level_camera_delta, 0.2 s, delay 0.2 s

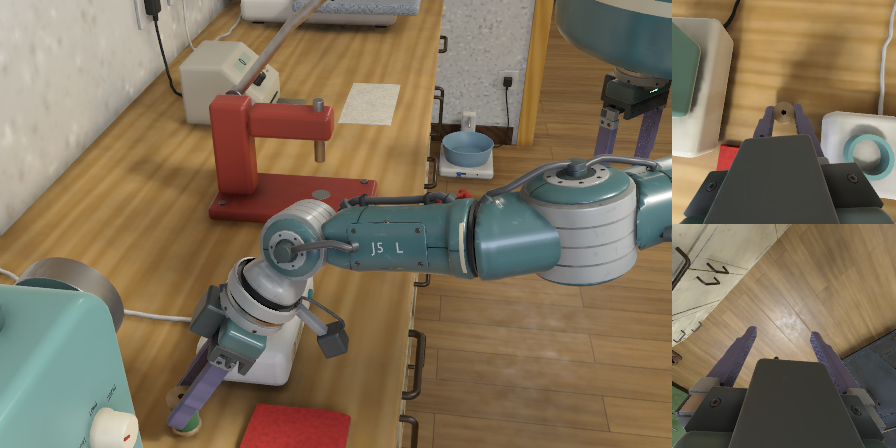R 372 474 844, 0 100 0, 81 0 59, 80. L -159 532 502, -55 83 -1, -2 0 100, 28. Camera 572, -1 54 84, 100 2 0

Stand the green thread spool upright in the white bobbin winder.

R500500500 L521437536500500500492
